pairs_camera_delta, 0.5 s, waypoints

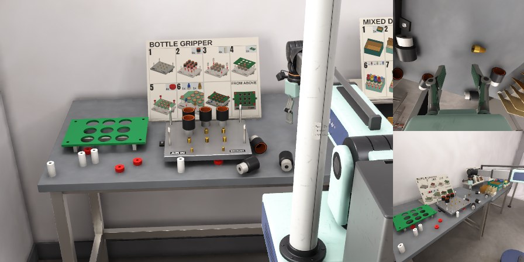R 338 -46 1807, 6 90 42, 85 -27 45, 57. Camera 923, -3 -88 -48

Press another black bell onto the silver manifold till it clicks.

position x=+146 y=+13 z=+13 rotation rx=-20.3 ry=+6.6 rz=-10.8 grip=+3
